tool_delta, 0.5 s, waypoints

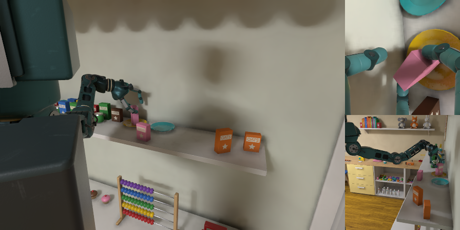R -178 256 924, 57 75 34, -69 66 -29, 56, tips 0 -32 151, 33 19 152, -33 19 152. Camera 353, 1 31 95, 100 -2 0

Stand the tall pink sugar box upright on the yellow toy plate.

R500502502500500500485t500500500i490495498m510495497
